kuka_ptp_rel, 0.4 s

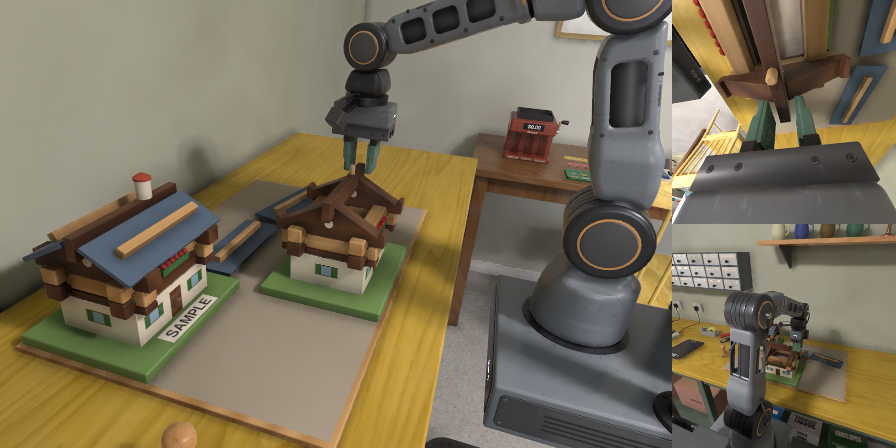R joints 6 4 108 0 67 -96, 446 -38 1032, 1 0 -100, 100 1 1, 26. Torso joints 438. Base. Camera 254 710 1289, 26 -86 -44, -95 -32 6

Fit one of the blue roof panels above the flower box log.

PTP_REL {A1 1.48, A2 2.15, A3 -6.28, A4 0.01, A5 4.19, A6 -0.46}
GRIP(30.4)
